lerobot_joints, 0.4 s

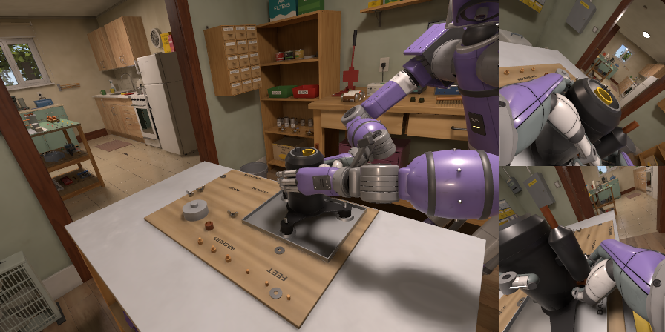R joints 78 13 -84 102 -11 -87 151, 551 92 70, 60 57 -56, 69 -72 0, 16, tips 15 27 123, 16 72 126, 6 44 67, -10 42 60. L joints 78 56 -63 89 135 -25 9, 592 137 147, -1 -94 -34, -100 1 2, 96, tips 12 22 118, 21 -121 114, 4 -115 120, -12 -115 116. Torso joints 415. Base. Camera 710 751 454, 5 -92 -40, -99 0 -13
{"right_j1.pos": 78.0, "right_j2.pos": 13.2, "right_j3.pos": -83.7, "right_j4.pos": 102.4, "right_j5.pos": -11.2, "right_j6.pos": -86.7, "right_j7.pos": 151.2, "right_grip.pos": 17, "right_thumb_x.pos": 15.4, "right_thumb_y.pos": 26.7, "right_thumb_z.pos": 123.2, "right_index_x.pos": 15.6, "right_index_y.pos": 71.7, "right_index_z.pos": 125.6, "right_middle_x.pos": 6.5, "right_middle_y.pos": 44.0, "right_middle_z.pos": 66.7, "right_ring_x.pos": -10.2, "right_ring_y.pos": 41.6, "right_ring_z.pos": 59.7, "left_j1.pos": 78.1, "left_j2.pos": 56.5, "left_j3.pos": -62.6, "left_j4.pos": 88.9, "left_j5.pos": 134.8, "left_j6.pos": -24.8, "left_j7.pos": 8.6, "left_grip.pos": 100, "left_thumb_x.pos": 12.5, "left_thumb_y.pos": 21.8, "left_thumb_z.pos": 118.3, "left_index_x.pos": 20.7, "left_index_y.pos": -121.0, "left_index_z.pos": 114.4, "left_middle_x.pos": 4.0, "left_middle_y.pos": -115.0, "left_middle_z.pos": 120.2, "left_ring_x.pos": -12.0, "left_ring_y.pos": -115.3, "left_ring_z.pos": 116.4, "t1.pos": 415.5, "forward.pos": 0.0, "left.pos": 0.0, "turn_left.pos": 0.0}

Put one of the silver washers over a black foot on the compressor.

{"right_j1.pos": 78.2, "right_j2.pos": 13.6, "right_j3.pos": -83.4, "right_j4.pos": 103.2, "right_j5.pos": -10.4, "right_j6.pos": -87.0, "right_j7.pos": 150.6, "right_grip.pos": 23, "right_thumb_x.pos": 14.9, "right_thumb_y.pos": 21.2, "right_thumb_z.pos": 124.1, "right_index_x.pos": 15.5, "right_index_y.pos": 72.8, "right_index_z.pos": 125.6, "right_middle_x.pos": 6.5, "right_middle_y.pos": 43.9, "right_middle_z.pos": 73.8, "right_ring_x.pos": -10.1, "right_ring_y.pos": 40.3, "right_ring_z.pos": 65.6, "left_j1.pos": 78.0, "left_j2.pos": 56.8, "left_j3.pos": -62.3, "left_j4.pos": 89.1, "left_j5.pos": 135.0, "left_j6.pos": -25.0, "left_j7.pos": 8.6, "left_grip.pos": 100, "left_thumb_x.pos": 14.4, "left_thumb_y.pos": 23.6, "left_thumb_z.pos": 117.1, "left_index_x.pos": 21.3, "left_index_y.pos": -117.0, "left_index_z.pos": 117.3, "left_middle_x.pos": 4.1, "left_middle_y.pos": -117.4, "left_middle_z.pos": 118.9, "left_ring_x.pos": -12.5, "left_ring_y.pos": -117.5, "left_ring_z.pos": 114.9, "t1.pos": 415.5, "forward.pos": 0.2, "left.pos": -0.1, "turn_left.pos": 0.0}
